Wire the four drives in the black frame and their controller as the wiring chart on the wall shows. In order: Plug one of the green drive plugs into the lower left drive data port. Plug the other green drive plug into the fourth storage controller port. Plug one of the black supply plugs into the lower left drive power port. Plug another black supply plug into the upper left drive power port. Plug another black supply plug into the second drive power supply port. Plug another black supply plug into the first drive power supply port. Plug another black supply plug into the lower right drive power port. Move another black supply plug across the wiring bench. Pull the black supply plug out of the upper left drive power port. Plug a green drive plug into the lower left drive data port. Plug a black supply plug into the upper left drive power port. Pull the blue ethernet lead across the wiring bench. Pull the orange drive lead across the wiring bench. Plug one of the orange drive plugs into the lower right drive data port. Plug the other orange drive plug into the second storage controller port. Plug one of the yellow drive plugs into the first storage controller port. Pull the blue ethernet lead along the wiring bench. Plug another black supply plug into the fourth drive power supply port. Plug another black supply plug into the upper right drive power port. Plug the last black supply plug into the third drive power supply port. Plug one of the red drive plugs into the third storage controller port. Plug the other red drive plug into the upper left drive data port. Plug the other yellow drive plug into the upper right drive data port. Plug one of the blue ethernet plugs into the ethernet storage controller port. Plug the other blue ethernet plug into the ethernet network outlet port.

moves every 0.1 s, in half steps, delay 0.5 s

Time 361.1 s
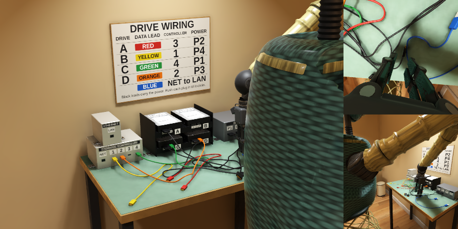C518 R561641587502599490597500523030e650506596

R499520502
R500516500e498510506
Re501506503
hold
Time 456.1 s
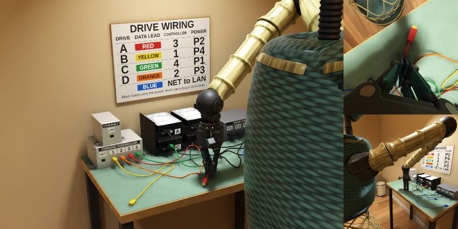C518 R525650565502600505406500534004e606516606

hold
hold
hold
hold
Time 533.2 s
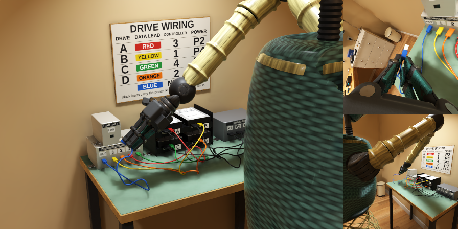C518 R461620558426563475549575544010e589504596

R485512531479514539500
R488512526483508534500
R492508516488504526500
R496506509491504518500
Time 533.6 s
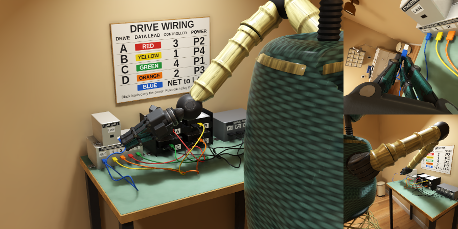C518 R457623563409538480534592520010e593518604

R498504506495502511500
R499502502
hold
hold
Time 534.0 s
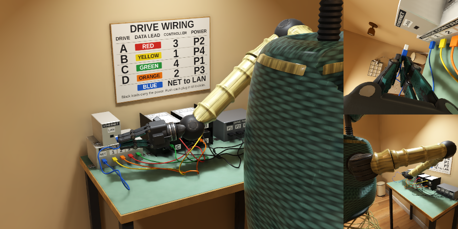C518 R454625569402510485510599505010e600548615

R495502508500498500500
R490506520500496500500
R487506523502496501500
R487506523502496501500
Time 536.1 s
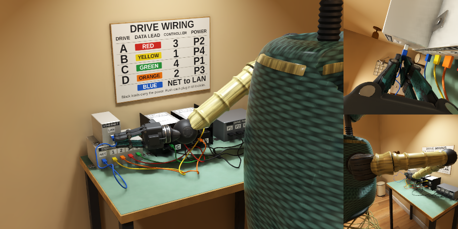C518 R449628579402504480503600503010e603561617

R496500502
hold
R496498502502502501500
R495498504
R493498507
R493498510
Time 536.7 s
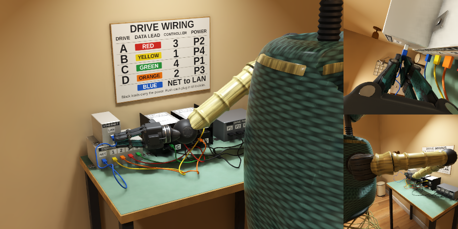C518 R449628580402504480503600503010e603560617

R493498510
R495498508
hold
hold
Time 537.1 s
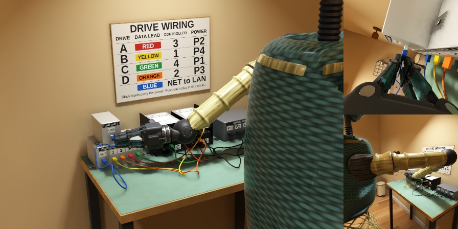C518 R448628580402504481503600503010e602561617

R497498505
R499498502499500504500
R499500502498500506500
hold
R498500503499502502500
hold
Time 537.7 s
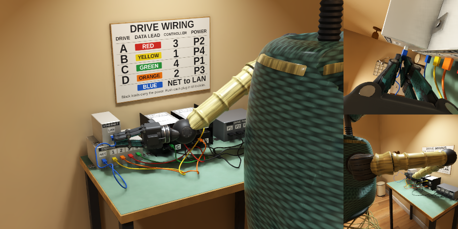C518 R448628580402504480503600503010e602561617

R497498505
R496498507
R496498507
R495498508
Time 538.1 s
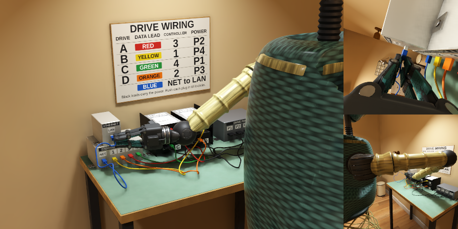C518 R448628580402501480500600502010e602562617

hold
hold
hold
R497500508502500501500
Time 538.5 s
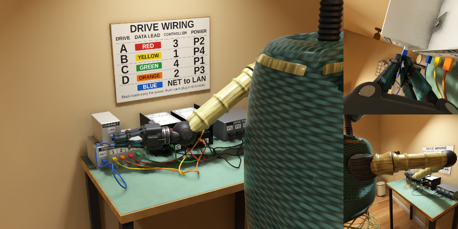C518 R448628580402501480500600502010e602563617

hold
R499500509500500500500
R498498511500500500500
R495498511
R493498510
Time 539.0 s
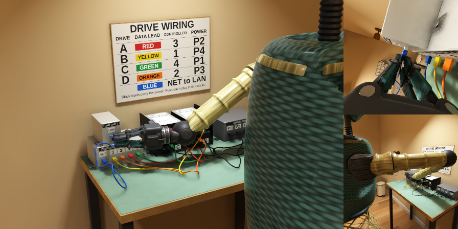C518 R448628580402501480500600501010e602563617

R494498513
hold
R493498514
hold
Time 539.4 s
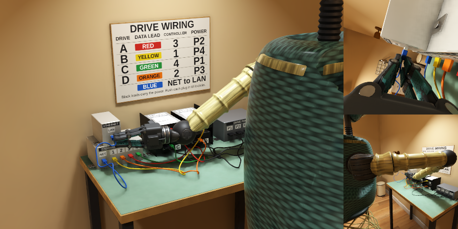C518 R448628581402501478500600502010e602562617

hold
R493498510501504503500
R493498507498506506500
R493500507497506508500e503522502
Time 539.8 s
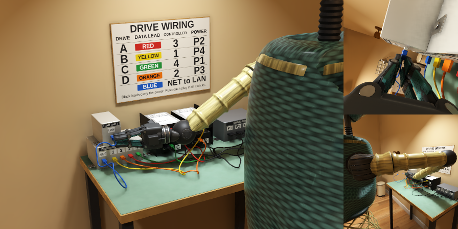C518 R448628581402501478500600502010e602562617

R492498509498506506500e502522501
R492498509498504503500
R493498510499502502500
hold
hold
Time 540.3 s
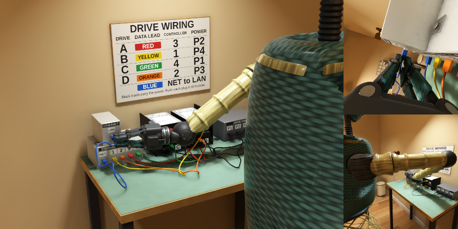C518 R448628581402498480498600501010e602563617

R493498510501500498500
R495500511502498497500
R497500512
R497500512503500499500
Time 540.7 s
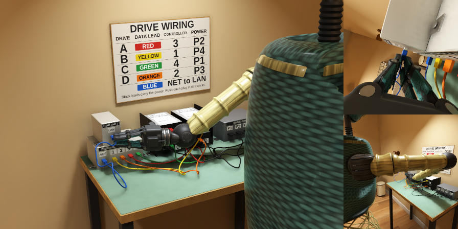C518 R448628581402496481496600500010e603566617

R497500512
hold
hold
R494500513501504498500
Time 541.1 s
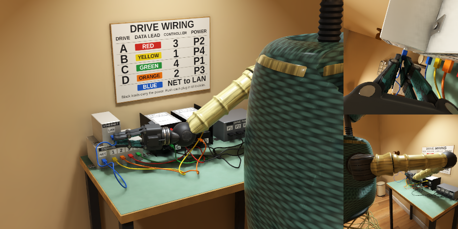C518 R448628581402498479498600500010e603565617

R491498513
hold
R492498516
R491498518
R489498517500504500500
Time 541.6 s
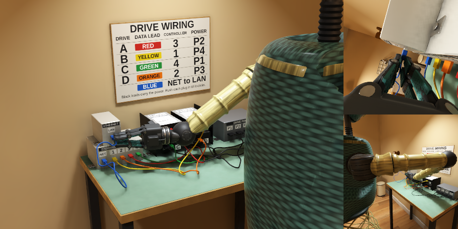C518 R448628581403498478498600501010e602564617

R491498513
R493500514500502500500
R492500516
R489500517
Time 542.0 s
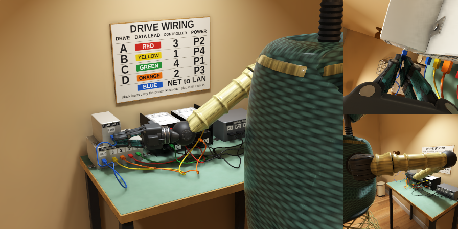C518 R448628582402499478499600502010e602564617

hold
hold
hold
hold
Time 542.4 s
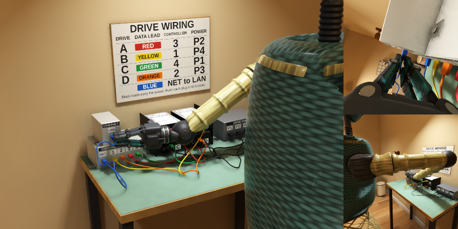C518 R447628583402499478499600501010e602564617

R493498507
R496498502
R498498499
R499498497
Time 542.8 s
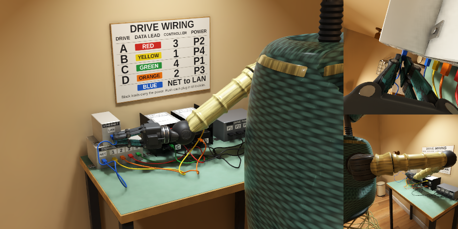C518 R447628583402499478499600501010e602564617

R499498497
hold
hold
R498498499501500498510
R500498500502500501509
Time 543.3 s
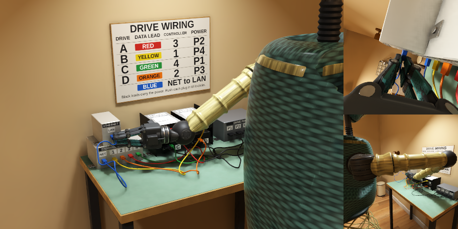C518 R447628583402499479499600501010e602563617

R509498501502500501500
R519502503
R529498507
R532498506
R519498503
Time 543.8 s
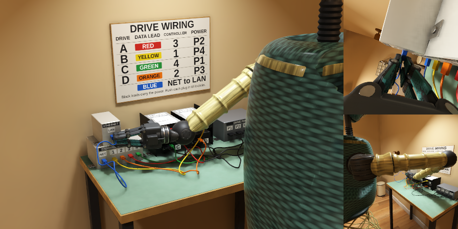C518 R447628583402500480500600501011e602563617

hold
hold
hold
hold
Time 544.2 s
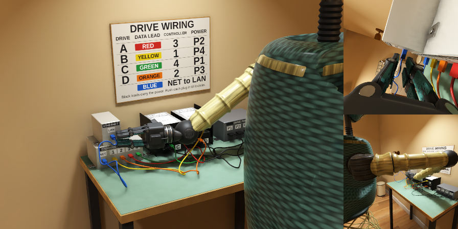C518 R451628583402500480499600502019e606562617

R510484492502506489500
R520468484507512478509e528440497
R527460477511510472500e523416491
R528466475515506469500e511392483
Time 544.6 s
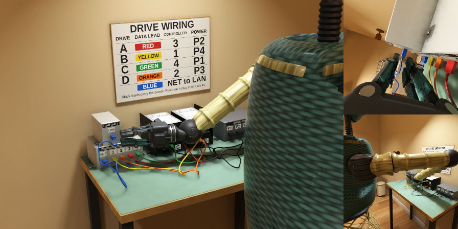C518 R453628584402500480499600502019e608562618

R527472477516504468509e493372471
R528472480516502465500e480354458
R530474479517500463500e470344444
R531476482517500463508e461340429
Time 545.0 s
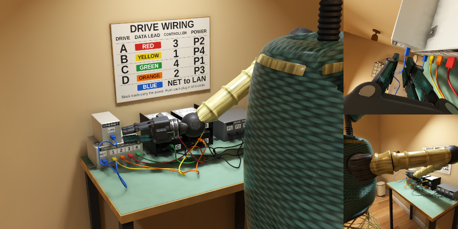C518 R457623582402510485510599505026e611556617

R531482485517500459500e451336411
R534484489518502457500e442340395
R539484492518502457510e435342376
R544488495518502454500e423346354
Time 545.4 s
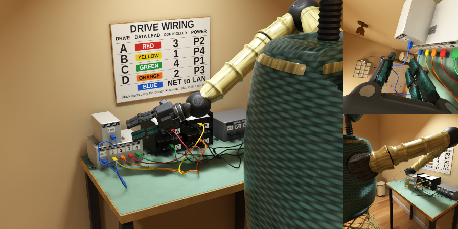C518 R463617577407535490533593516037e611530612

R544490498517502452510e409356333
R548492500517502452500
R548494503516504450509
R557498511515506448500
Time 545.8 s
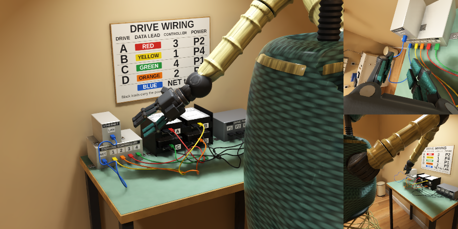C518 R471613574420560496558577526049e602498595

R567500518516506446506e396454322
R571500520515508448500e408478349
R564502523512508456500e419496383
R546502518508506469500e447502432
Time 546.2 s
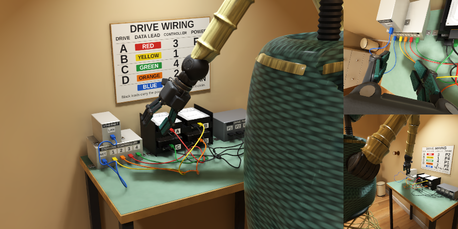C518 R481611574445583506579551533067e586469563

R518502509503504485500e485502486
Re509502520
Re520500532
Re525500535
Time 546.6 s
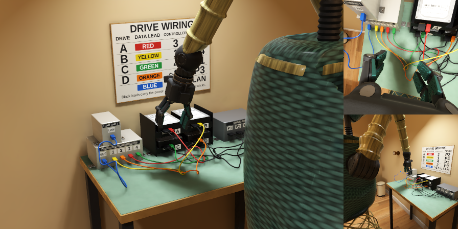C518 R495611577478596516593515532078e567458529

Re525500535
Re528502537
Re529502540
R504500501501500498503e523504534
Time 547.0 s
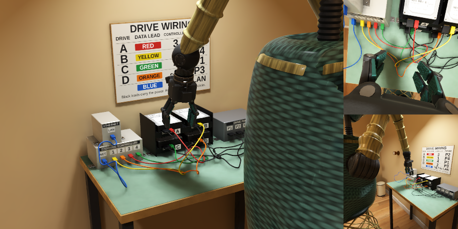C518 R499611579488598518595506530078e562458523

R515500503503502492500e511502517
R518500505502502489500
R509500504
hold
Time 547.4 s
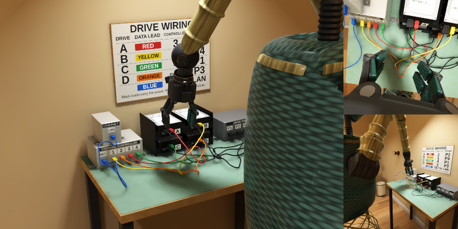C518 R499611579489598519595505530078e568459531

hold
hold
R519496508500502500503
R541490515500504500509
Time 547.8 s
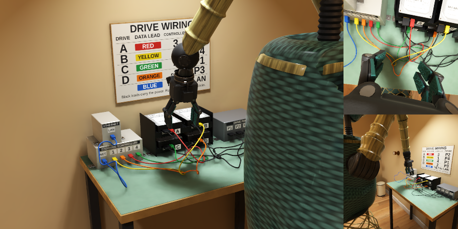C518 R502611579494598520595500530081e571459535

R561486520500504500500
R573484524500504500507
R580484528500506500500
R580486528500506500503e563484510
R568490523501504498500e554488509
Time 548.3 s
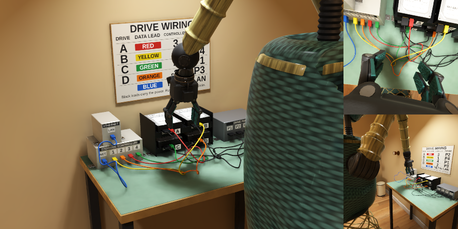C518 R503611580494598520596500529081e571459535

R556494520501504498500e538492504
R539496514e527494499
R524496506e517496499
R514498504e506498499
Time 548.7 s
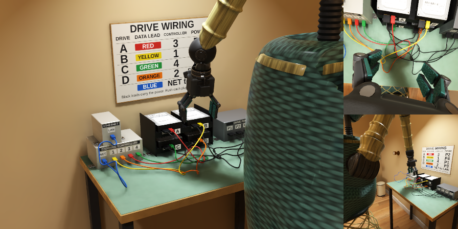C518 R518608585494598520597500526095e583455536

R504498501498502499503e499498497
R498500499498502499503e497500498
Re498500499
hold
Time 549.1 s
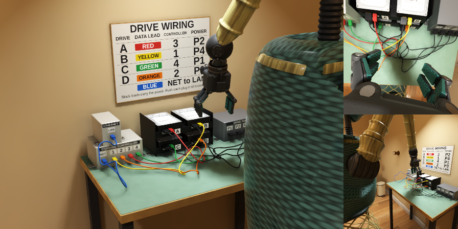C518 R531606590495598521597501523098e593453538

hold
hold
hold
R490504515494494498493
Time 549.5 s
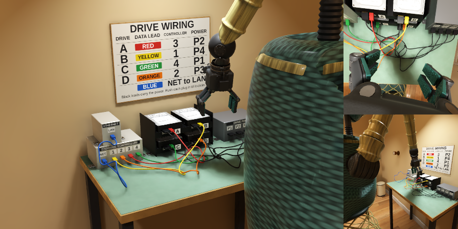C518 R533606590495598520598500522101e594453538

R481508533486488496483
R472516554476486494500
R466520564471484490490e544578641
R462520566471484490500
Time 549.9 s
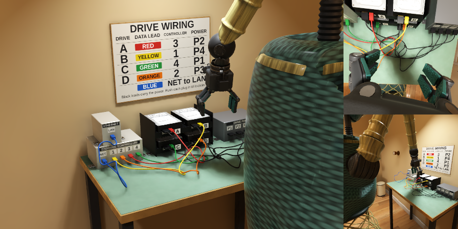C518 R533606590495598520598500522101e594453538

R461520563471484490495
R467518555475488491500
R472516546481492492500
R479510532487494494500
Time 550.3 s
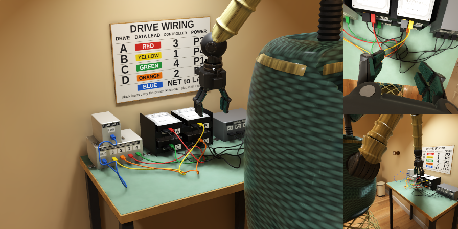C518 R528608598498600507595500531081e599460553

R485506519492496497500
R492504509
R498502503500500500500
R501500498
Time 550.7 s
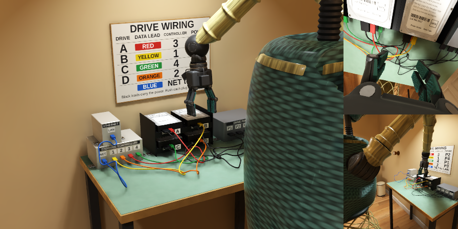C518 R521613612506599486592500540071e601477577

hold
hold
hold
R508488481503500502508e517484489
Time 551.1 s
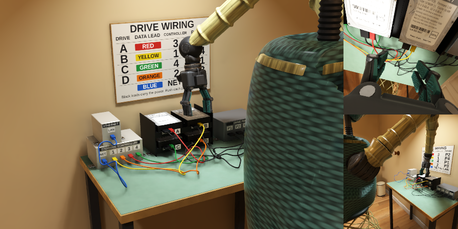C518 R518614616509598481591500543071e598484583

R516474458507500504520e529464471
R526464431509500504500e534444451
R532462414511500505512e536436438
R535466406511500505500e537434429
R537472407509500504508e532440430
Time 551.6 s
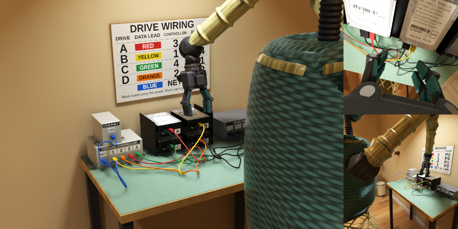C518 R518614616509598481591500542071e598484583

R534478419506500502500e525452440
R525484435503500502503e520464451
R516490453503500502500e514476464
R511492469e511486476
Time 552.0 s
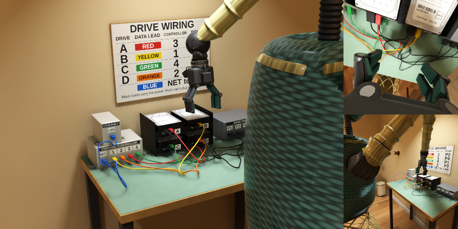C518 R523608602505599488591500543100e605473574

R506496483e507494490
Re503500499
hold
R497500501500500500500
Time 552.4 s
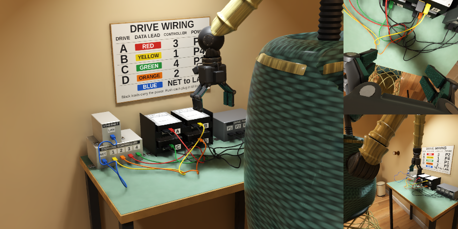C518 R530603585503600494590500543110e611462560

hold
hold
R500500500
hold
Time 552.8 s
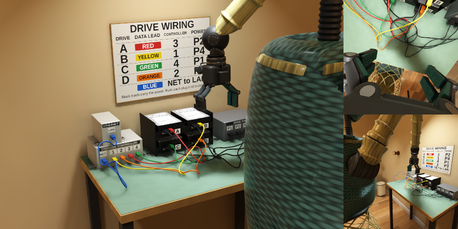C518 R532602580502600495591500542110e612460556

hold
hold
hold
hold
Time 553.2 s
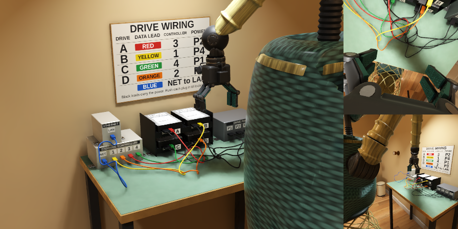C518 R532602580502600495591500542110e612460556

hold
hold
hold
hold
